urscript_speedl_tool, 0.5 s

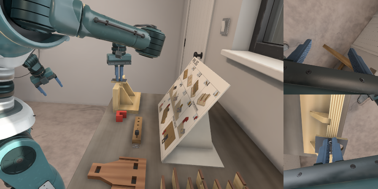R -101 264 863, 0 100 -1, -95 0 -32, 8. L -495 379 974, 24 87 44, 80 -43 42, 88. Base. Camera 1240, 2 37 93, 100 -5 0

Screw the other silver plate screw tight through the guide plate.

speedl(in_tool([0.000, 0.001, 0.000, 0.00, 0.00, 2.04]), a=5) # right
rq_move(255) # right
speedl(in_tool([0.000, 0.000, 0.000, 0.00, 0.00, 0.00]), a=5) # left
rq_move(50) # left
set_base([0.000, 0.000, 0.000])
